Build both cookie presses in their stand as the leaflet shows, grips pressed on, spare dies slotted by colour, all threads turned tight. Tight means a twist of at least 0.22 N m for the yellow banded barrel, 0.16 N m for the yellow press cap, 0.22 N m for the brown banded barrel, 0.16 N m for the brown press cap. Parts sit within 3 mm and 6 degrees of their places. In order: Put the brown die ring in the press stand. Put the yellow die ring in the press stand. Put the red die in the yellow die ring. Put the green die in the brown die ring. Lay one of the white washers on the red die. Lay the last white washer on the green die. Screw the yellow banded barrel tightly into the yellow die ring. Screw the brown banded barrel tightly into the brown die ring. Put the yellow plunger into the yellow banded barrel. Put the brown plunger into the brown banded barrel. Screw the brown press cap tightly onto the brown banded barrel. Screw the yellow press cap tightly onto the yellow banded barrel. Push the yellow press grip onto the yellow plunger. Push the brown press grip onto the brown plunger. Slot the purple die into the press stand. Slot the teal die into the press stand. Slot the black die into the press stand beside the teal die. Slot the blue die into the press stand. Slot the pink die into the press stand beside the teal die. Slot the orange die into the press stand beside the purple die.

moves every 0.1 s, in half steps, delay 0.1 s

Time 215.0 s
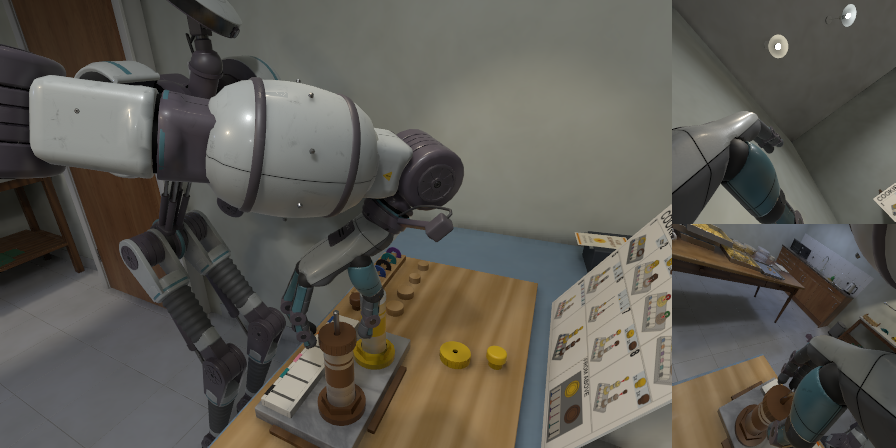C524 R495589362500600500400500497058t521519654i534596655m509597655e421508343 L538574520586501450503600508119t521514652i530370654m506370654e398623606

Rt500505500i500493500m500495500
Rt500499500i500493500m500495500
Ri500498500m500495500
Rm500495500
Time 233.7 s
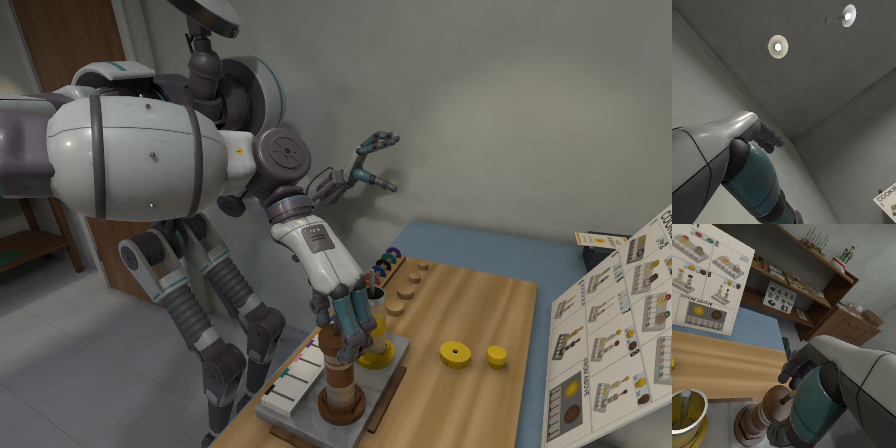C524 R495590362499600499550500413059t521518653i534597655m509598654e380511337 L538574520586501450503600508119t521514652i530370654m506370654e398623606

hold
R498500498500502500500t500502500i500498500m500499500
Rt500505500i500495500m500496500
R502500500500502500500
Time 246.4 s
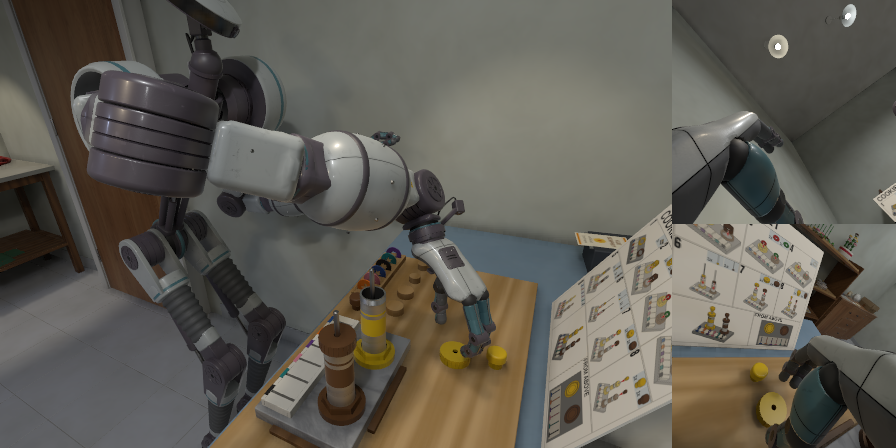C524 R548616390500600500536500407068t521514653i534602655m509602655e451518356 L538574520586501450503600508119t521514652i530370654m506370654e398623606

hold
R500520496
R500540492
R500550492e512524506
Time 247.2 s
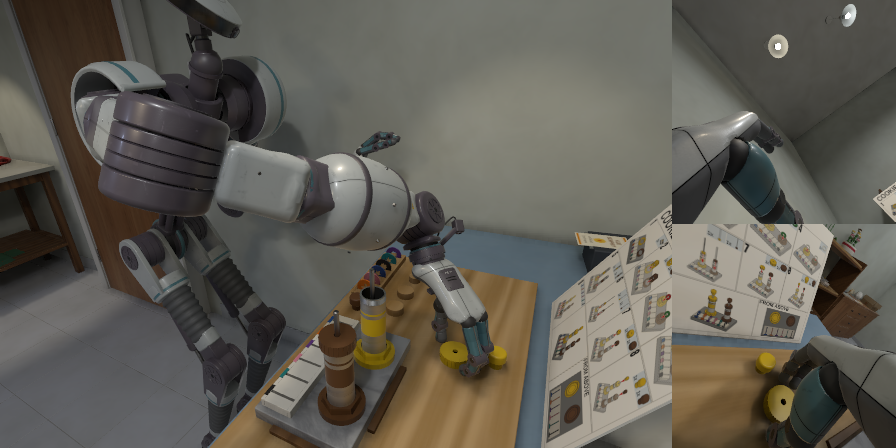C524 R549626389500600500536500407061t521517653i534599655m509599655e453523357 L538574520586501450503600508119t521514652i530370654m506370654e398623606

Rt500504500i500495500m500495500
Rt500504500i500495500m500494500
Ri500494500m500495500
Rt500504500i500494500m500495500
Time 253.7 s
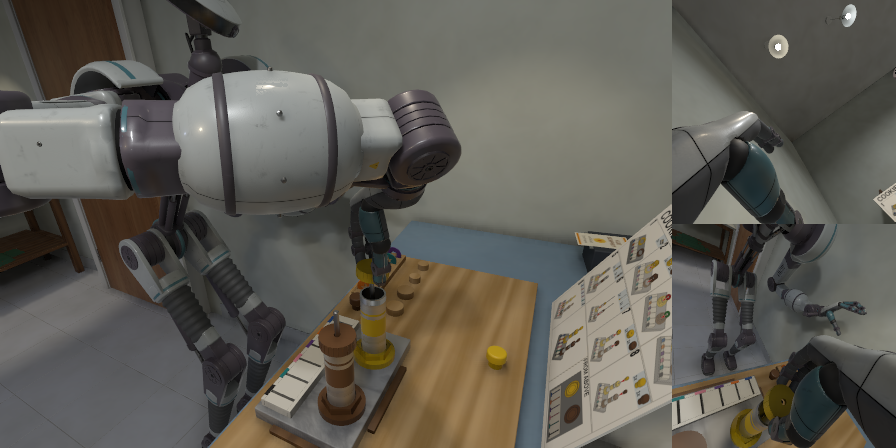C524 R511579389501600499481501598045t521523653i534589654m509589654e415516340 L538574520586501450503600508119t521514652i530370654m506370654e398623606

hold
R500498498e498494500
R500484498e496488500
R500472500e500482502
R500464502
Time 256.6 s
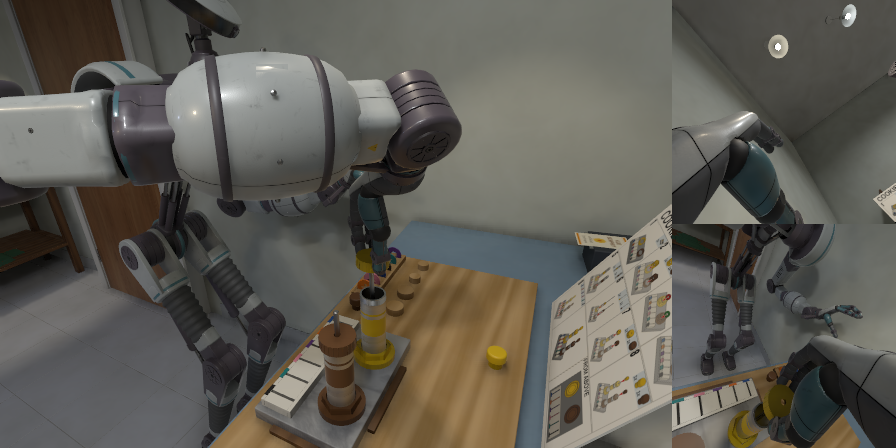C524 R512574389502600499481501598045t522523653i534589655m509589654e414514340 L538574520586501450503600508119t521514652i530370654m506370654e398623606

hold
hold
hold
R498516500500500494500
R496528500500500490500e476512493
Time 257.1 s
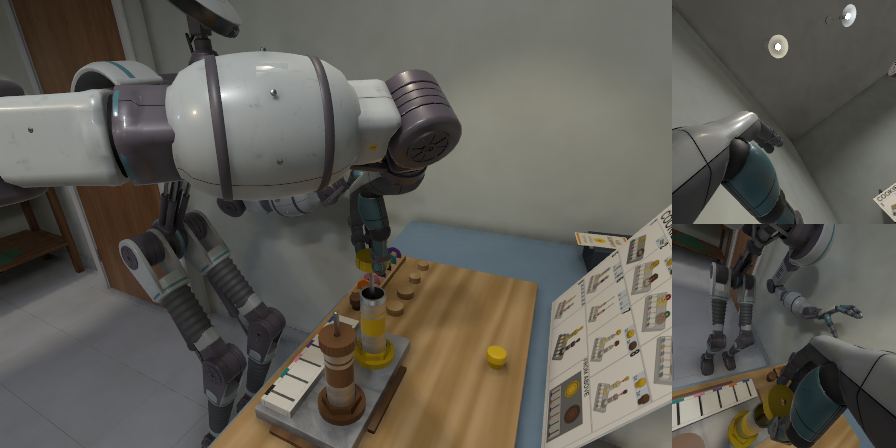C524 R511574389502600499481501598045t522523653i534589655m509589654e414514340 L538574520586501450503600508119t521514652i530370654m506370654e398623606

R496526500502500490500e482508495 Le500500500
R498514498
R502510500500500498500
R500522502
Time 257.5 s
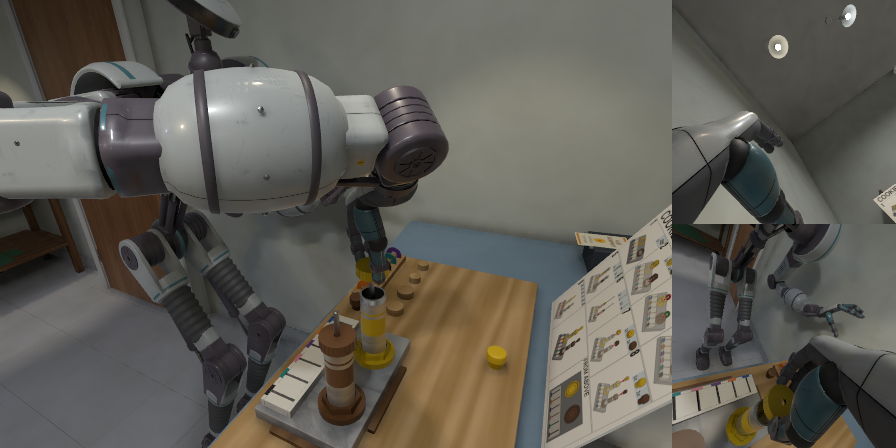C524 R511578389507600500481501598045t522523653i534589655m509589654e411516339 L538573520586501450504600508119t521514652i530370654m506370654e398623606

hold
R500506500t500517497m500494499
hold
hold
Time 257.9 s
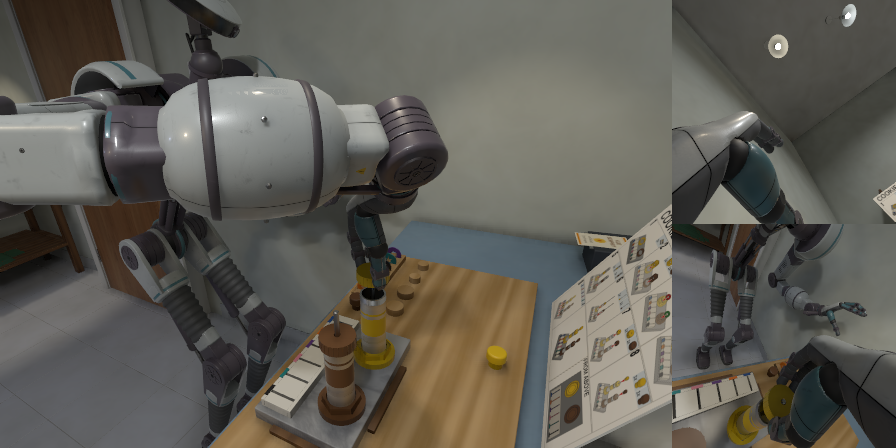C524 R511581389507600500481502598045t522524653i534589655m509589654e411517339 L538574520586501450503600508119t521514652i530370654m506370654e398623606

R500512500
R500526500
R500532498500500498500
R500528498
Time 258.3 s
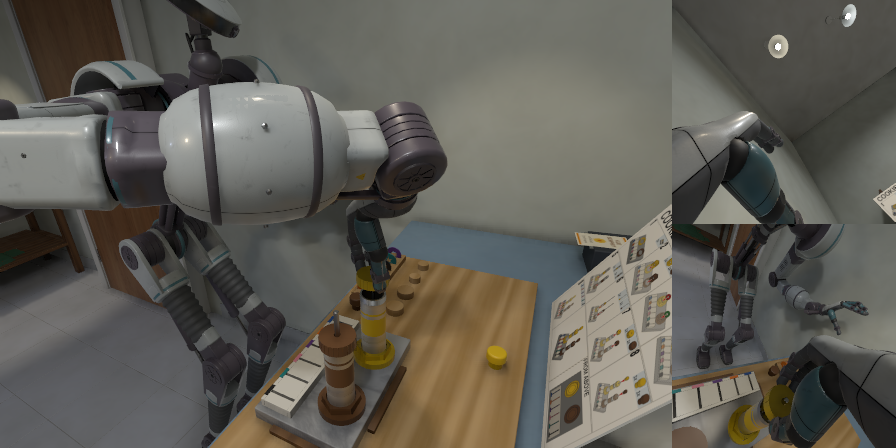C524 R511583389507600500481502598045t521524653i534589655m509589655e411518339 L538574520586501450503600508119t521514652i530370654m506370654e398623606

R498522500
R500518500502500502500e502504500
R502512500502500508500e520494505
R504512500499500516500e530496507
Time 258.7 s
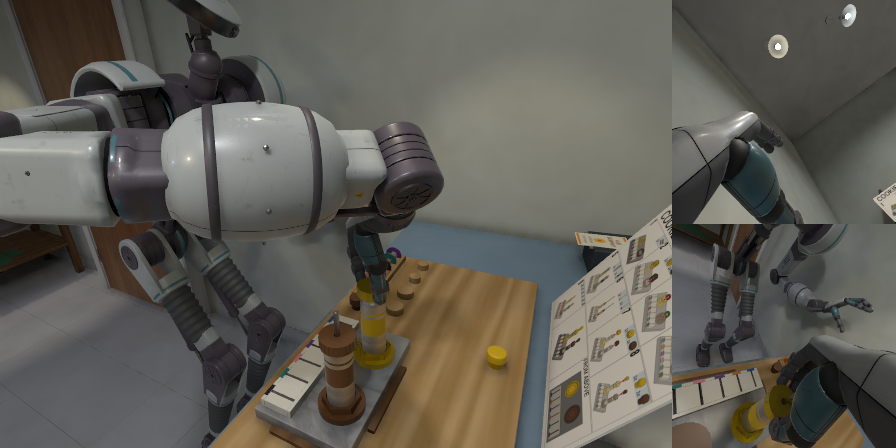C524 R511588389508600500481501598045t521524653i534589655m509589655e411520339 L538574520586501450503600508119t521514652i530370654m506370654e398623606

Rt503516497m499492498
hold
R500506500500500502500
hold
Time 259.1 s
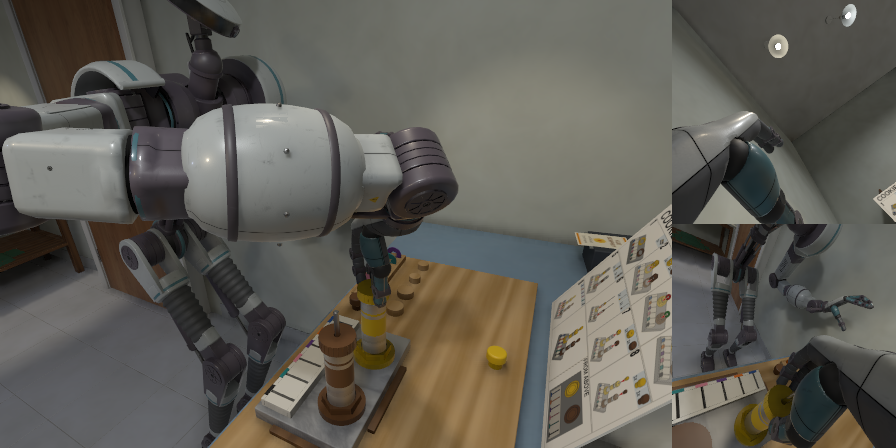C524 R511589389501600500481500598045t521524653i534589655m508589654e415520340 L538574520586501450503600508119t521514652i530370654m506370654e398623606

hold
R500506500500538500500
R500506500500576500500e429496485
R496506498500592500500
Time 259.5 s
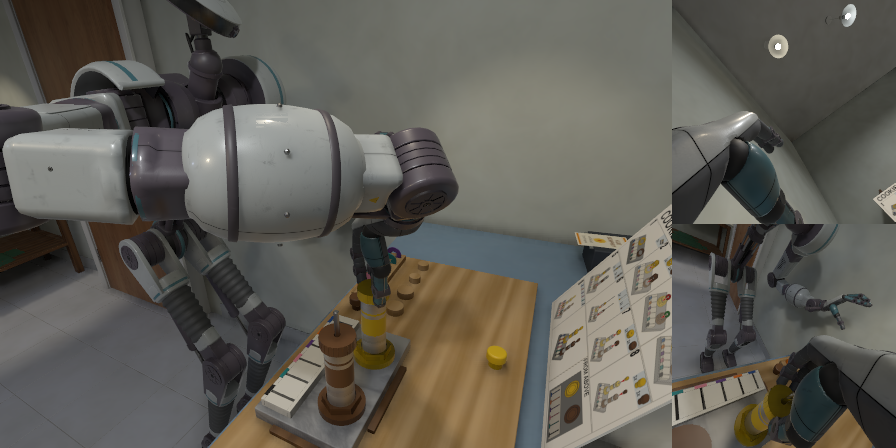C524 R512589389500600499489501599045t522523653i534589655m508588654e413520339 L538574520586501450503600508119t521514652i530370654m506370654e397623606

R498506498500588498500
R500506498502584498500e418490491
R500506498502580498500
R498506498500574498500
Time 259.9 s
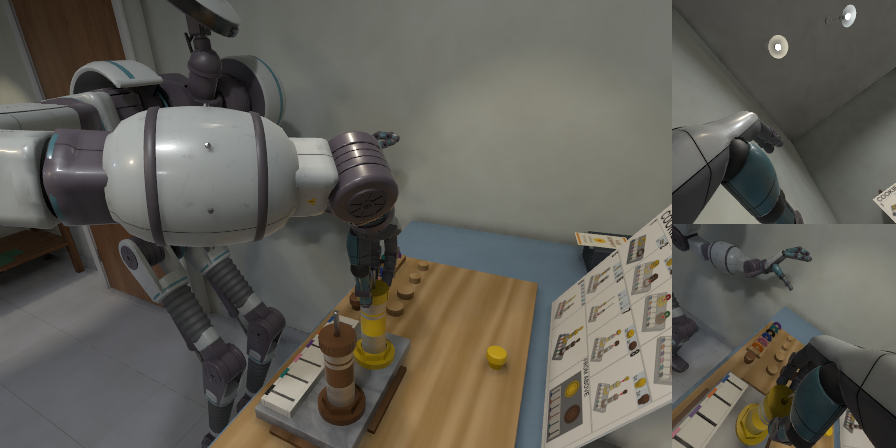C524 R512589389499600499549501587045t522523653i534589655m508588654e397518337 L538574520586501450504600508119t521514652i530370654m506370654e398623606

R500506498500570498500e452478500
R500506500500568498500
R498506500500564498500
R498506500500562498500
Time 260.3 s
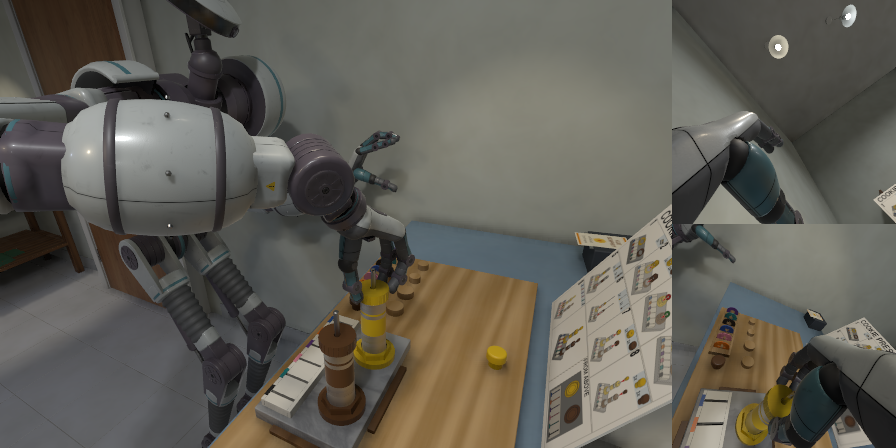C524 R512589389499600500585501553045t522523653i534589655m508588654e387513337 L538573520586501450504600508119t521514652i530370654m506370654e398623606

R498506498500560498500e488490502
R500506498500560498500
R500504500498558500500
R500504500498560500500
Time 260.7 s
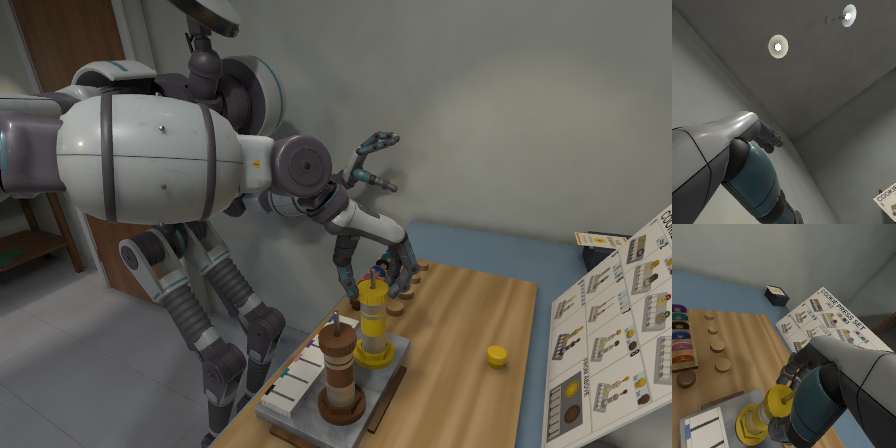C524 R511589389500600500599500513045t522524653i534589655m508588654e385511337 L538574520586501450503600508119t521514652i530370654m506370654e398623606

R500504500498560498500e522500499
R500504500500562498500
R500504500500564498500t501516497m501494498
R500504500498568500500e562490505
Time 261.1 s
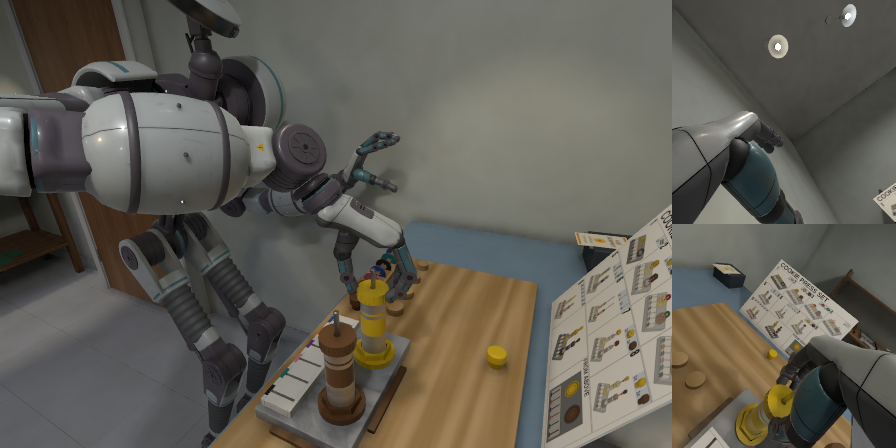C524 R511589389500600500596500471045t522524653i534589655m508588654e389511337 L538574520586501450503600508119t521514652i530370654m506370654e398623606

R500504500498570500500
R500504500498574500500
R500504500498578500500e590490514
R500504500498582502500
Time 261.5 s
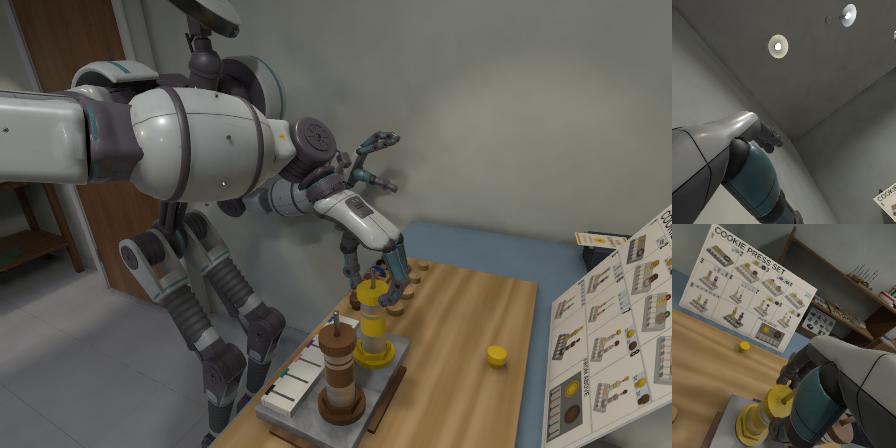C524 R511589389501600501571500430045t521524653i534589655m509589654e402510338 L538574520586501450503600508119t521514652i530370654m506370654e398623606

R500502502498588502500e607494524
R500502502498594502500e607498528
R500504502498596502500e606468540 Le502502502
R500502502498600502500e604438552
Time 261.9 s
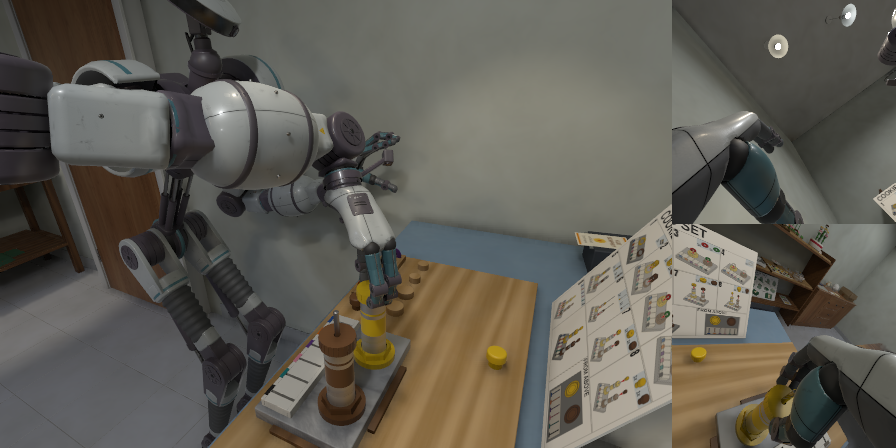C524 R511590389501600501518501402045t521524653i534589655m509589654e421509343 L538574520586501450503600508119t521514652i530370654m506370654e397623606

R500500500498598502500e590432554
R500502500498566502500
R500502500e525484517
hold
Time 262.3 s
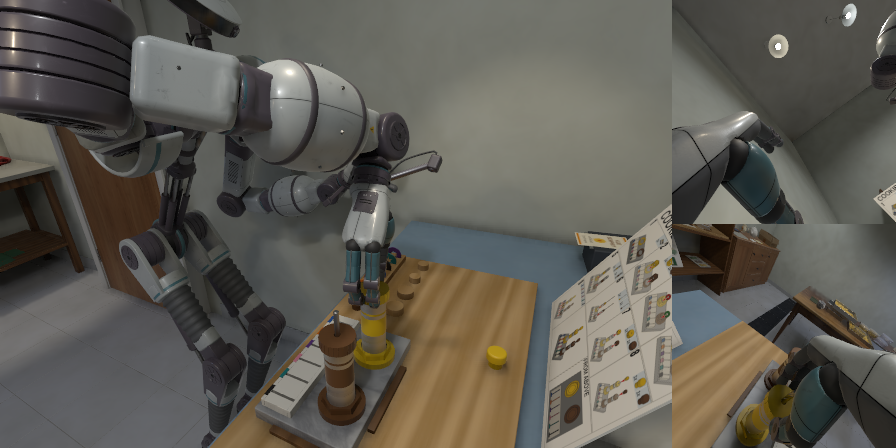C524 R511590389501600500458501409045t521524653i534589655m509589654e437499351 L538574520587501450503600508119t521514652i530370654m506370654e397623606

hold
hold
hold
R500500500t501508499i499496499m500496499
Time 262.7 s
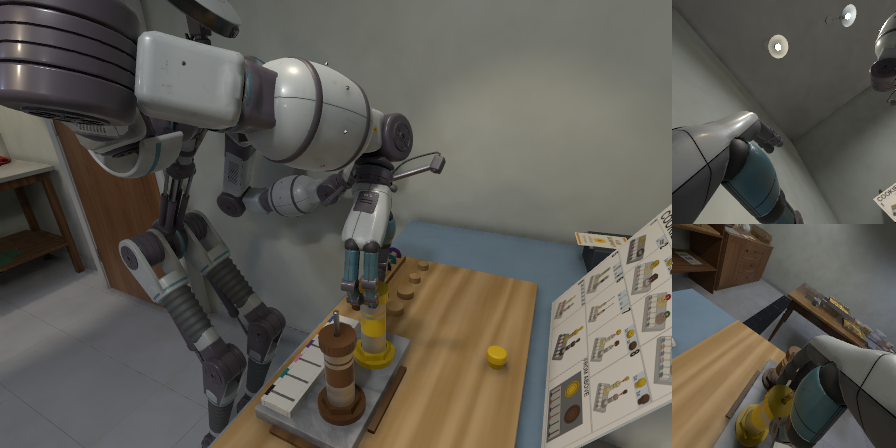C524 R511590389500600500456500410045t521524653i534589655m509589654e438498352 L538574520586501450503600508119t521514652i530370654m506370654e398623606

R500498500500498500500t500499500i500499500m500499500
Ri500501500m500501500
hold
Rt500500499i500501500m500501500
R502500500500492500500t500499500i500501500m500501500
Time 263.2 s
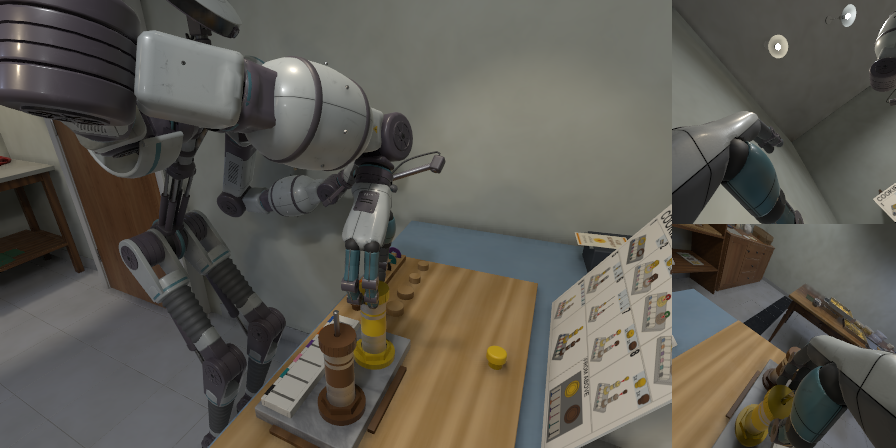C524 R511589389500600500457500410049t521522653i534591655m509590654e438498352 L538574520586501450503600508119t521514652i530370654m506370654e398623606

R502500498500456500500t500495500i500505500m500506500
R502500498500414500500i499507500m500508500e443486478
R498500498500392500500t501497501i499505500m500507500
R498498500500386500500t501500501m500502500e397492464
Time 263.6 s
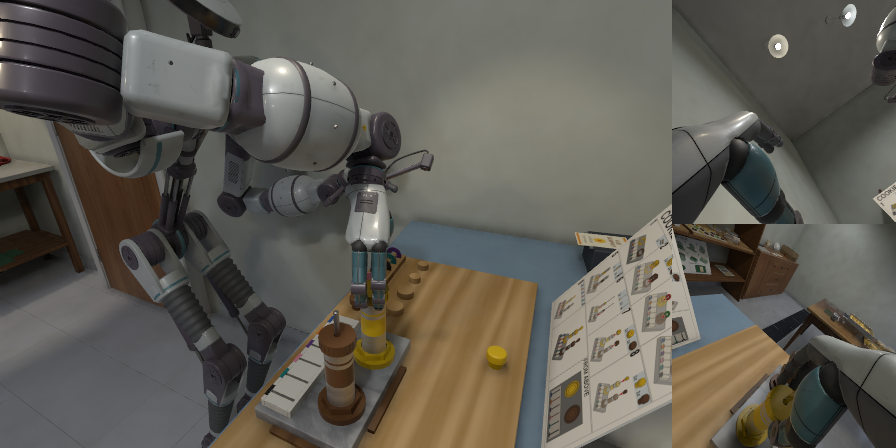C524 R511590389499600500485500401057t520518653i534595655m509596655e433496350 L538574520586501450503600508119t521514652i530370654m506370654e398623606

R498500500500386498500m500499500e379502461
R500498500502386498500
R498500500502390498500t500501500e365520467
R498500498502396498500
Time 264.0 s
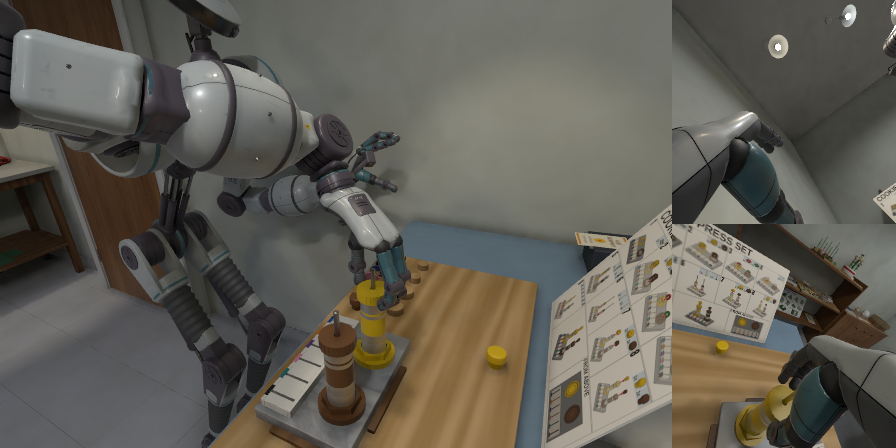C524 R511590389499600500560501420059t521518654i533597655m509598655e411496343 L538574520586501449503600508119t521514652i530370654m506370654e398623606

R498498500502406498500e399516484
R498500500504418498500
R500500498504424498500
R500502498502430500500e464498499
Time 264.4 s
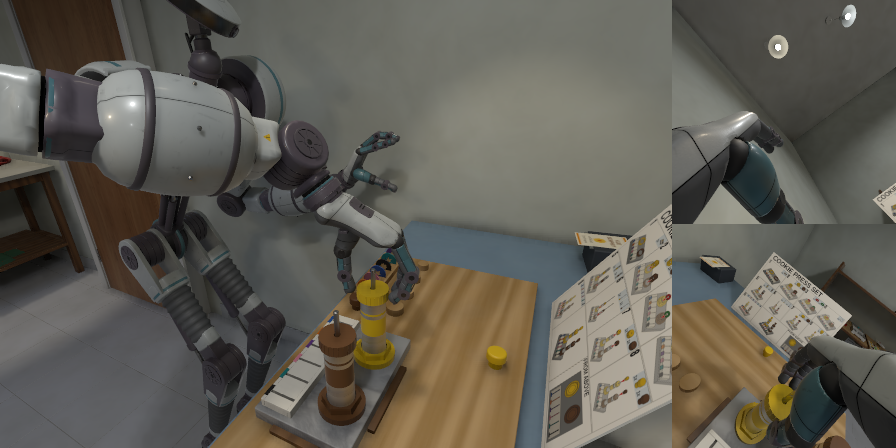C524 R511589389499600499597501475059t521518654i533597655m509597655e392499339 L538573520586501450504600508119t521514652i530370654m506370654e398623606

R500500498502438500500
R502498500502444500500
R502498500504446500500e488532492
R502500500504444500500e492556488
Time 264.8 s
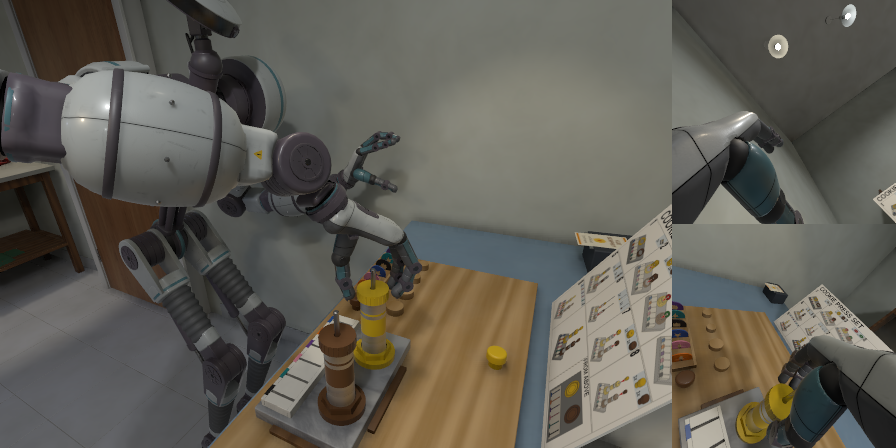C524 R511590389499600499598501521059t521518654i533597655m509597655e388499339 L538574520586501450503600508119t521514652i530370654m506370654e398623606

R500502498504442500500e500570488
R500502500502438500500e510574488
R500500500502438500500
R500498500502430500500
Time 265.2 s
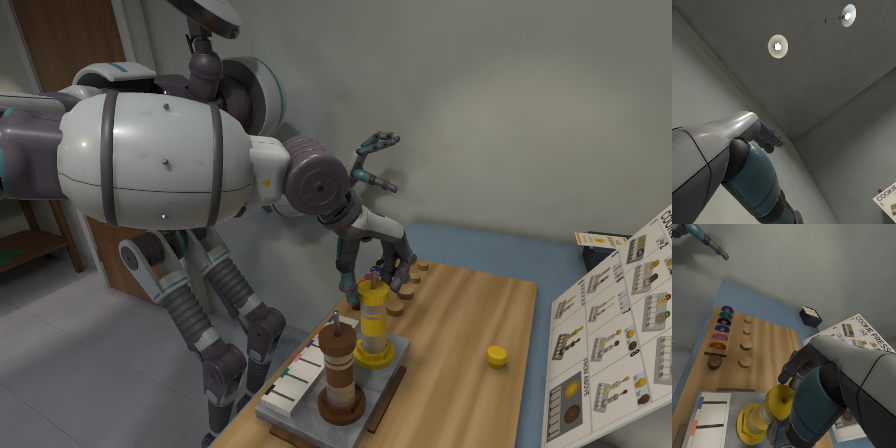C524 R511590389500600499581500558059t521518654i533597655m509597655e388511337 L538574520586501450503600508119t521514652i530370654m506370654e398623606

R500502500502420502500
R502500502502412502500
R502502502500400502500e594520510
R502502500500390502500e607512516
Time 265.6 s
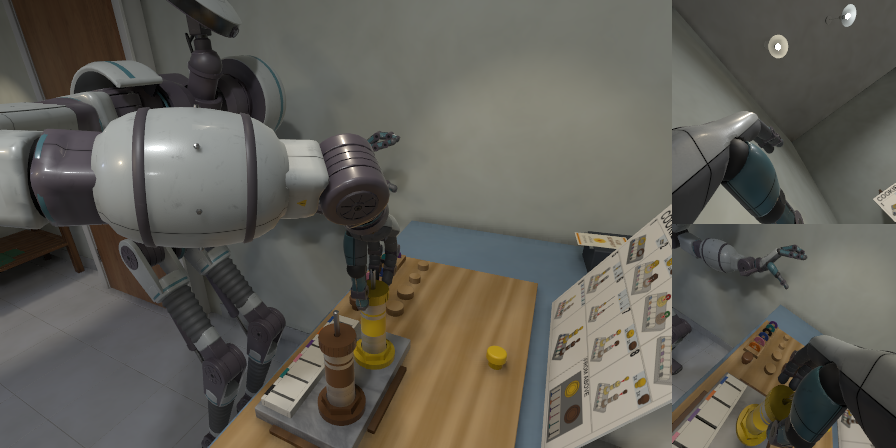C524 R511589389501600500540500592059t521518654i533597655m509597655e398519337 L538574520586501450503600508119t521514652i530370654m506370654e398623606

R502500500500386502500e619500525
R500500502498386504500
R500498502498386504500e611484535
R500502500496386504500e605476538
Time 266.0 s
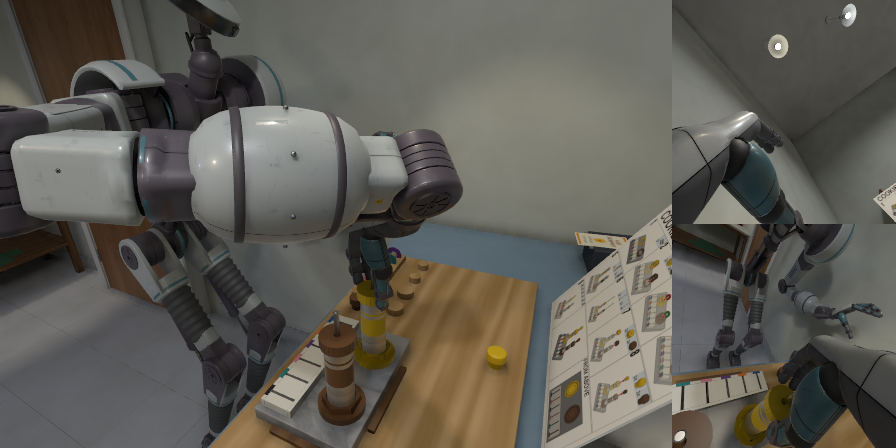C524 R511589389502600501463500593059t521518654i533597655m509597655e419520341 L538573520586501450503600508119t521514652i530370654m506370654e397622606

R502498498496386502500
R502496500496386502500e575456537
R500502500496386504500e568428541
R500496498494400502500e553426536
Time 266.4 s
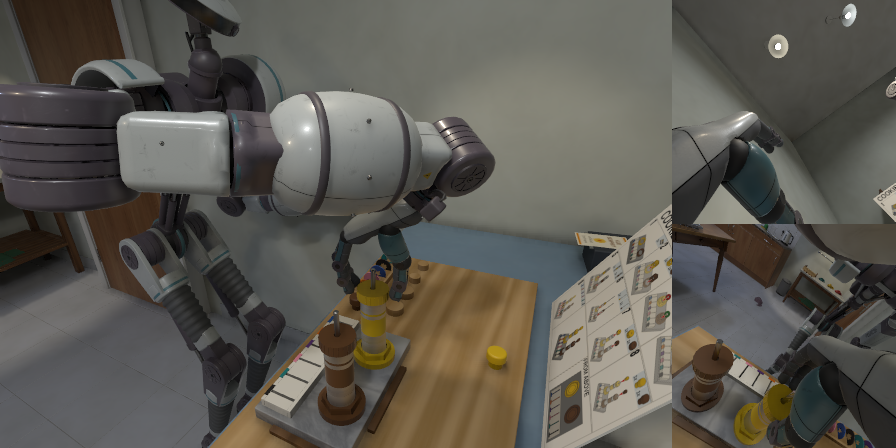C524 R511590389501600502407500538059t521518654i533597655m509597655e436516348 L538574520586501450503600508119t521514652i530370654m506370654e397622606

R500496498496440502500
R498498498496478502500
hold
hold
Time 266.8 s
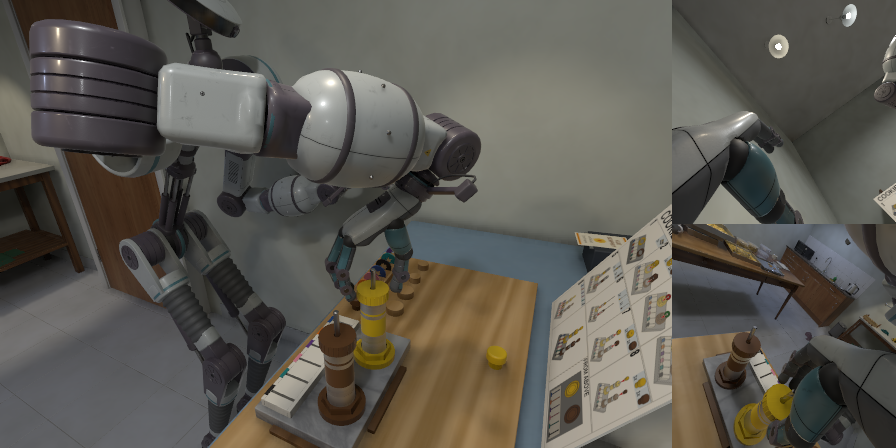C524 R511589389500600501400500492059t521518654i533597655m509597655e442507352 L538574520586501450503600508119t521514652i530370654m506370654e398623606

hold
hold
hold
hold
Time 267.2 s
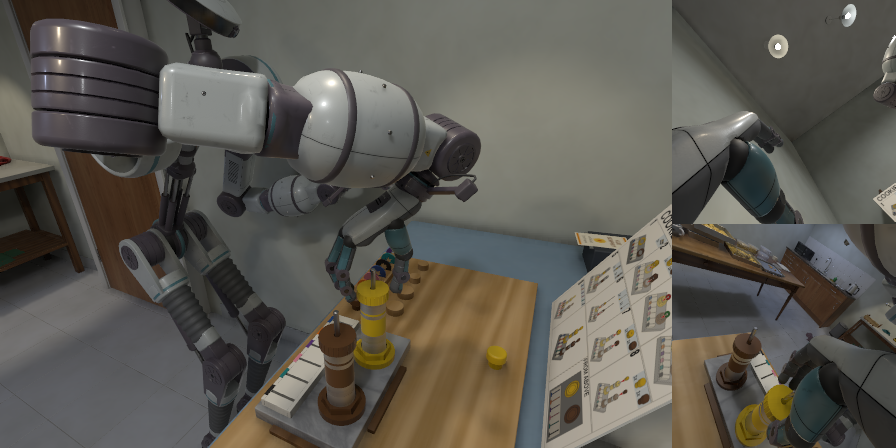C524 R511589389500600500400500492059t521518654i533597655m509597655e443507352 L538574520586501450503600508119t521514652i530370654m506370654e398623606

R500500500t500501500i500499500m500499500
R500500500500502500500t500504500i500495500m500496500
Rt500505500m500495500
Rt500505500i500494500m500495500
Rt500500499i500494500m500495500
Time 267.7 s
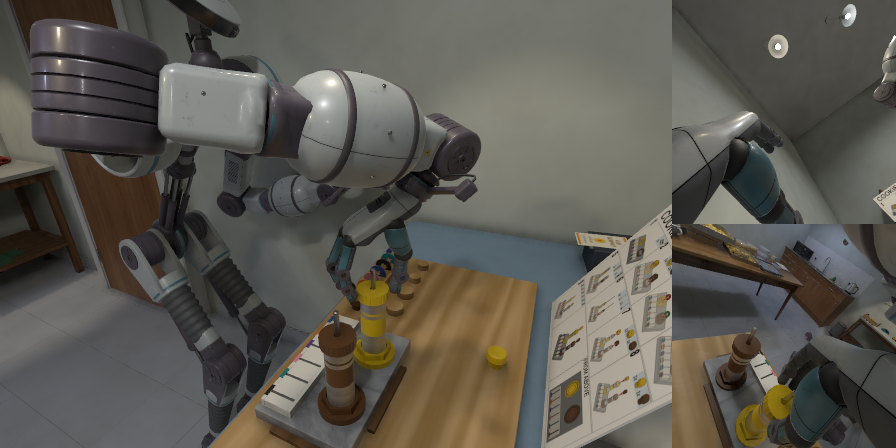C524 R511589389500600500400500493052t521521654i533593655m509594655e443507352 L538574520586501450503600508119t521514652i530370654m506370654e398623606

Rt500499500i500494500m500495500
Rt500501500i500498500m500499500
R500500500500504500500t501509499i500498499m500499499
R500500500500516500500t501515498i500496499m500497499
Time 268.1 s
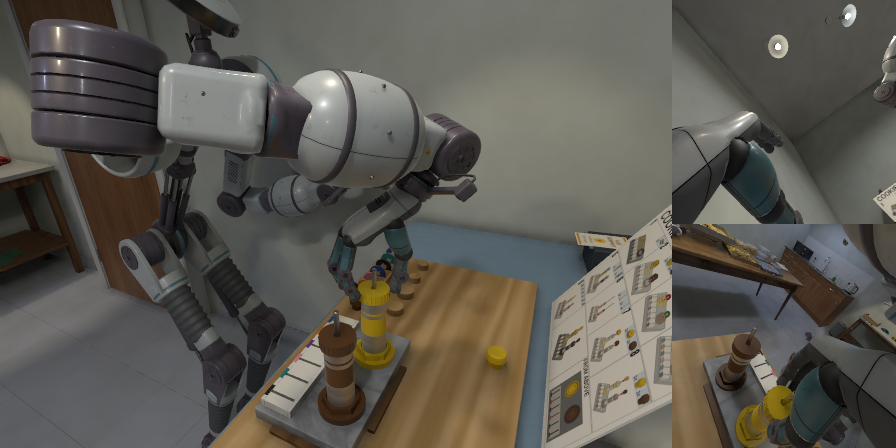C524 R511589389500600500400500493049t521520653i534589655m509590655e443507352 L538574520586501450503600508119t521514652i530370654m506370654e398623606

R500502500500534500500t501518497i499493498m500494498e494502496
R500502500500566498500t501515497i499492498
R500502500500596498500t502516497i499490498m499492498e463512478
R498502500500610498500e441512470
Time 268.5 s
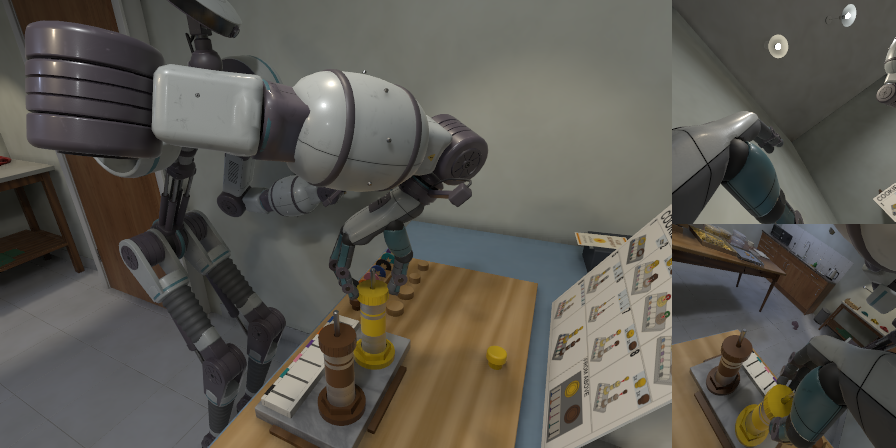C524 R511589389500600499402500517046t520524653i534590655m509590654e441507351 L538574520586501450503600508119t521514652i530370654m506370654e398623606

R500502500502612498500t503516498e431510467
R500502500502612498500e417508465
R500502500502610498500
R498502500502606498500e401506466
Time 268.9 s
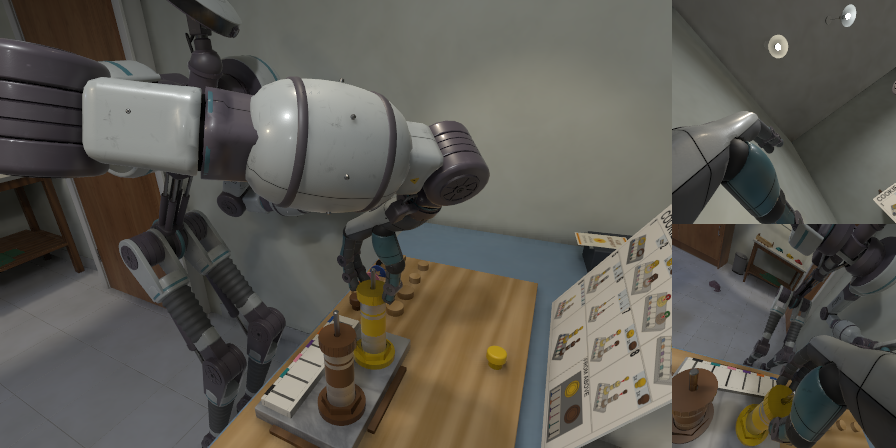C524 R511589389500600499442501582045t521523653i534589654m508589654e428509345 L538574520586501450503600508119t521514652i530370654m506370654e398623606

R498502500502602498500e399500474
R500502500502598498500
R500502500502594496500e405492484 Le500502496
R498502498502588496500
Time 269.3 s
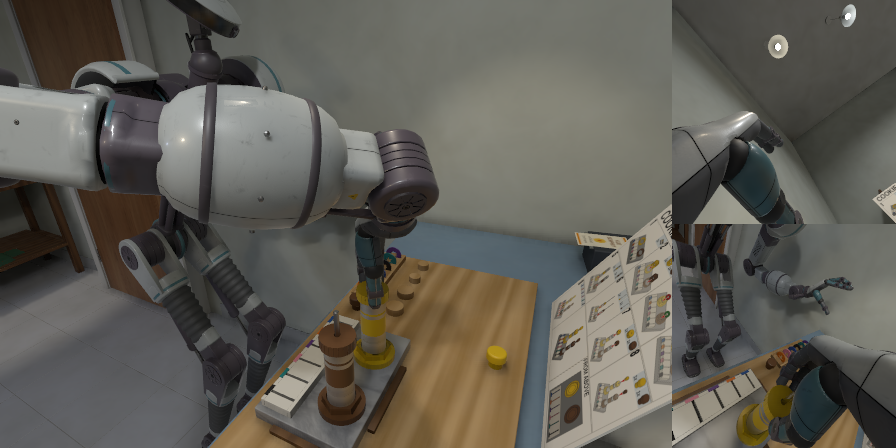C524 R511589389499600499511501599045t521523653i534589654m508589654e409509340 L538574520586501450503600508119t521514652i530370654m506370654e398623606

R498502500500584496500e424478495
R498502500500578498500e436468499
R498502500500572498500
R500502500500564498500e466456507
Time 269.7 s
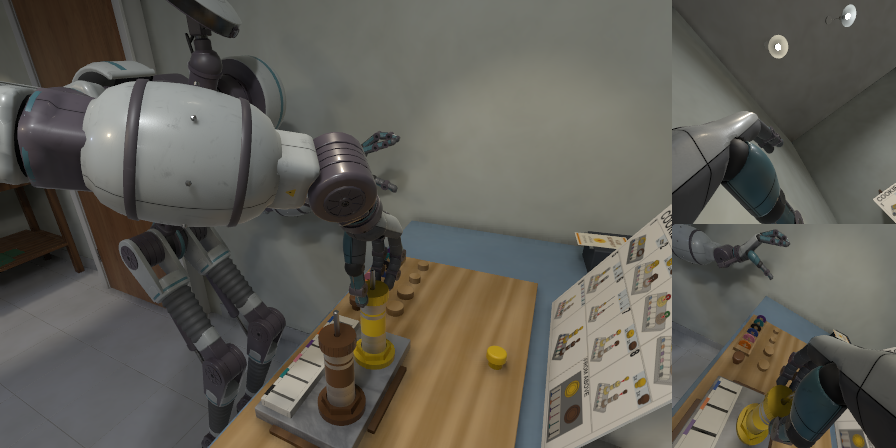C524 R511589389499600500565501576045t521523653i534589654m508589654e394504338 L538574520586501450504600508119t521514652i530370654m506370654e398623606

R498502500500558498500
R498502500498554498500e482476505
R500502502498552498500e480510497
R500502502498552498500e476542489
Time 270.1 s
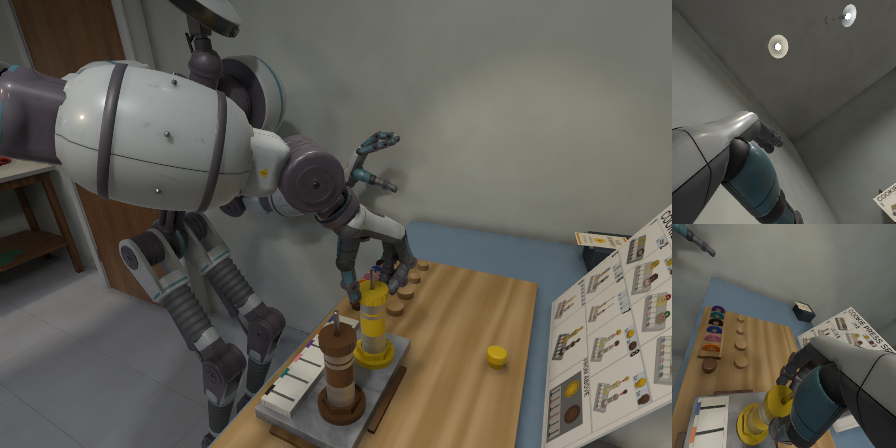C524 R511589389499600500591501542045t521524653i534589654m508589654e389496340 L538574520586501450503600508119t521514652i530370654m506370654e398623606

R500502500498556498500e483558487
R500502498498560498500
R500502500498560498500
R500502502498560498500
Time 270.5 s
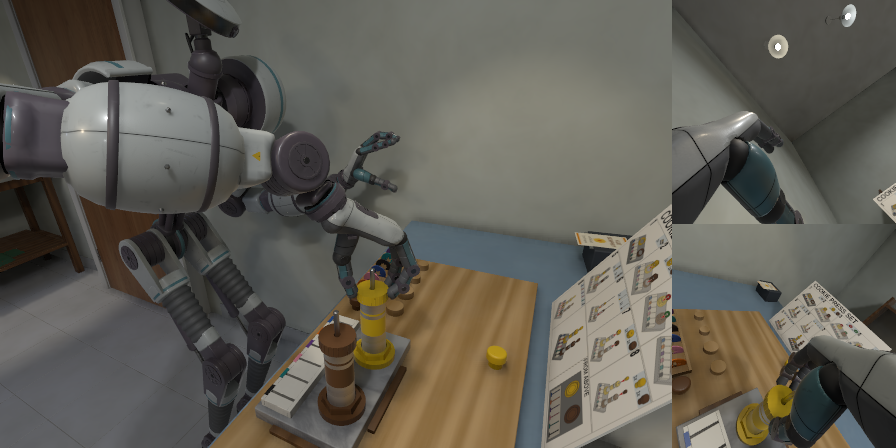C524 R511589389500600501600500504045t521524653i534589654m508589654e386505338 L538574520586501450503600508119t521514652i530370654m506370654e398623606

R502500502498562500500t504517497
R502502500498566500500
R502500500498568500500
R500500502498570500500e572488509
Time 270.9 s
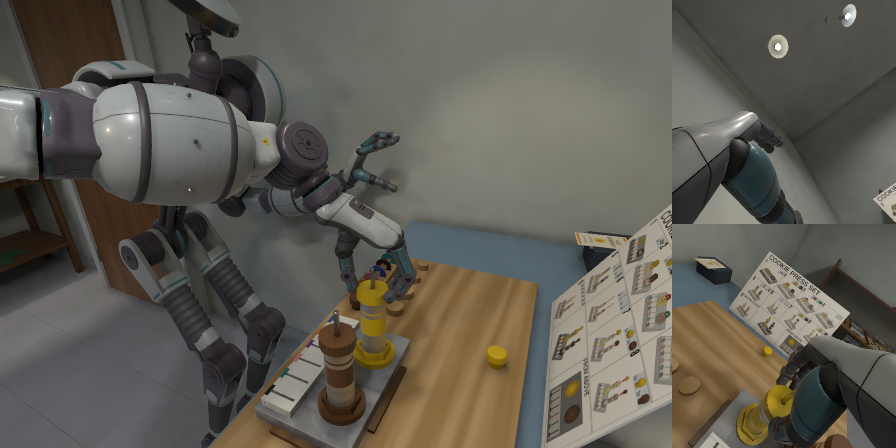C524 R511589389500600501592501461045t521524653i534589654m508589654e393506338 L538574520586501450503600508119t521514652i530370654m506370654e397623606

R500500502496574500500
R502500502496580500500e599480520
R502500502496586500500
R502500502498590502500e611480533
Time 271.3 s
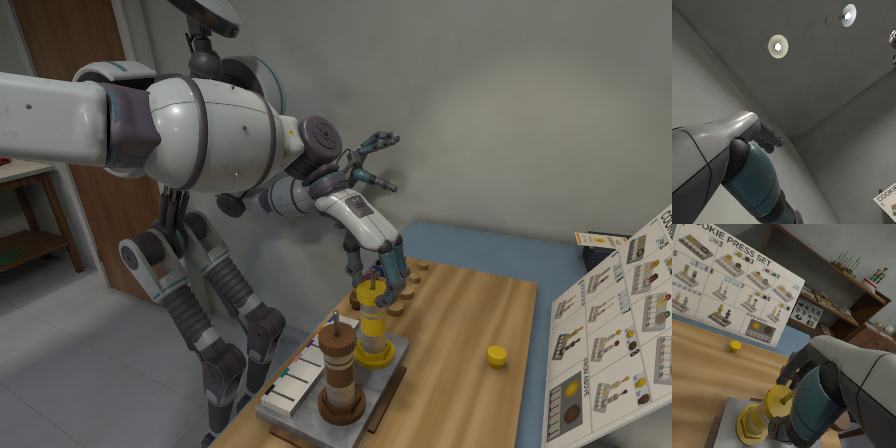C524 R511590389500600501560501420045t522524653i534589654m508589654e408504340 L538574520586501450503600508119t521514652i530370654m506370654e397623606

R502500502498594502500e609482536
R502500500496598502500e605494538
R500500502496604502500i498491498m501495498e596482542
R500500502498594502500e584462547
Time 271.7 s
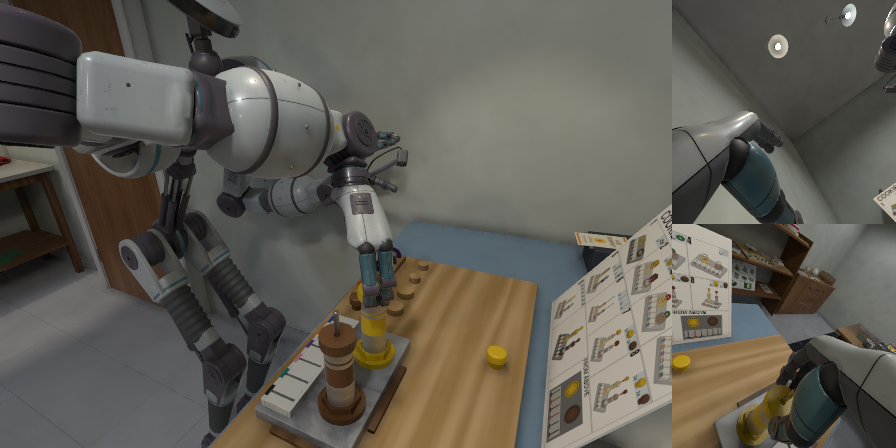C524 R511590389501600501498501400045t522524653i534589655m508589654e428502346 L538574520587501450503600508119t521514652i530370654m506370654e397623606

R502498500498558502500
hold
R498500500
hold
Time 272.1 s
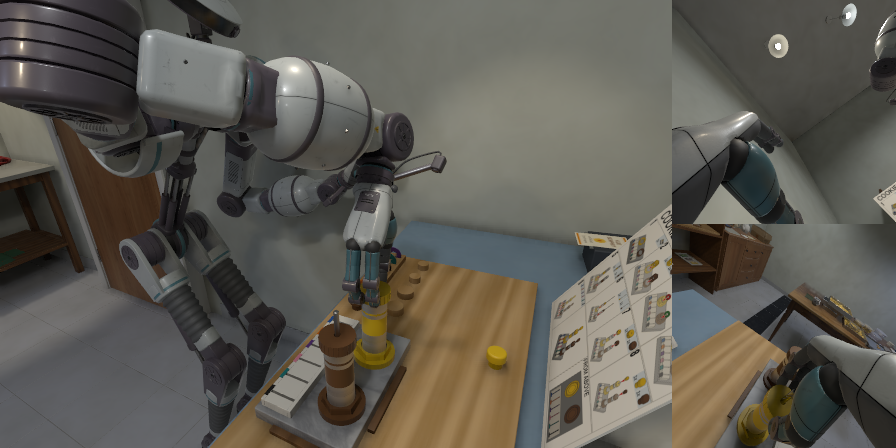C524 R511590389501600500456501410045t522524653i534589654m509589654e438497352 L538574520586501450503600508119t521514652i530370654m506370654e397623606

hold
Rt502515497i498492498m500495499
R500500500500498502500t501507499i499496499m500498499
Rt500499500i501500500m500500499
